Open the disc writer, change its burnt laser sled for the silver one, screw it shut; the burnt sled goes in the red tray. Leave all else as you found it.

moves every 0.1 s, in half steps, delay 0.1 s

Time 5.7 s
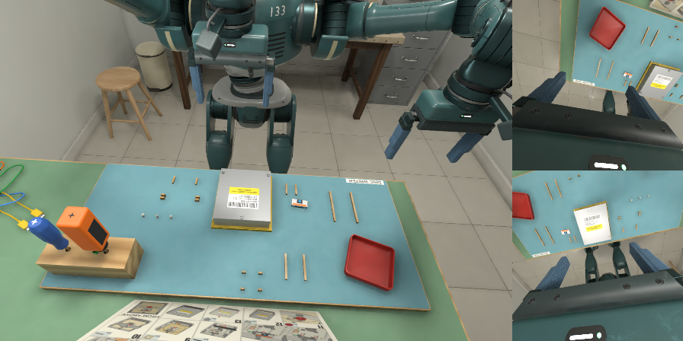C550 R492574353500600501400500503110e424529383 L583588336500600501400500502110e618545401

hold
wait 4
L498500498498502500500
L496502492496506500500
L491502484492512500500
L485504474488520498500
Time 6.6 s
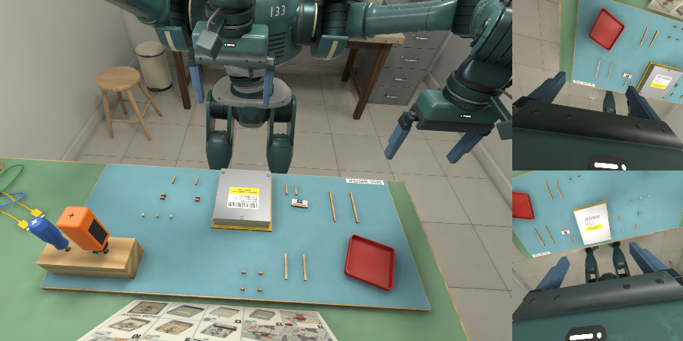C550 R492574353500600501400500503110e424529383 L582589336500600499400500504110e618545401

L479504467482528499500
L473504459476534497500e498516488
L466500451472542497500e498520486
L458498443468550495500e495520484
L450492436462556491500e493520484
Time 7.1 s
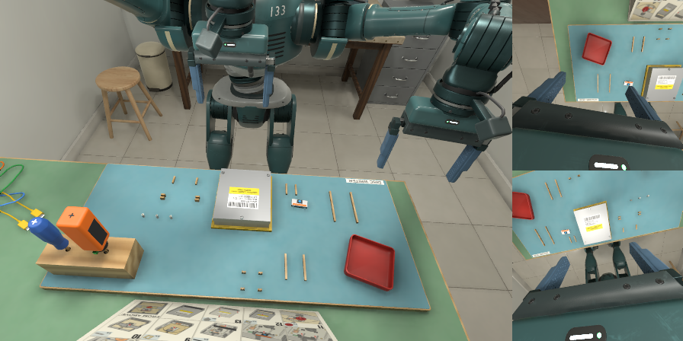C550 R492574353500600501400500503110e424529383 L576590326499598482405505530110e617548398

L442486432456562489500e493524482
L434478432450568486500e493526482
L426468434445570484500e495530484
L416456439439574478500e493534482
L410442445433574474500e493534484
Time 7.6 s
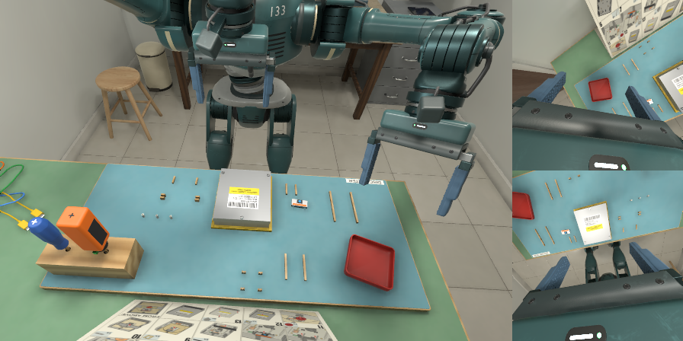C550 R492574353500600501400500503110e424529383 L563586310491587451433531567110e615554393

L411432455425574470500e496536488
L425422468415570461500e504544496
L448418488404564449500
L466424515398558441500
L467434545396556435500
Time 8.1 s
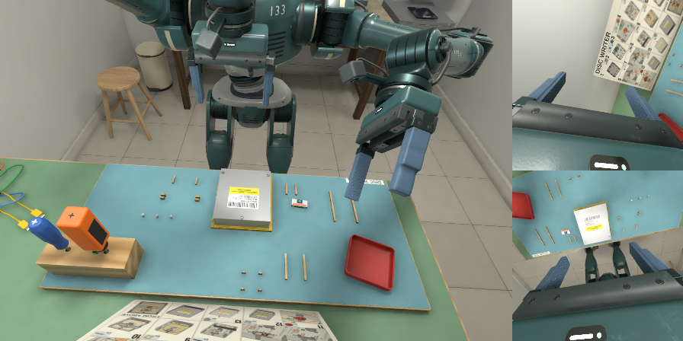C550 R492573353500600501400500503110e424528382 L541569298467548419496585552110e615563391

L458442571394554429500
L451448582392550429500e529528539
Re502500502 L448454574392544431500e517534523
L456464557394536437500
L462480551392530439500
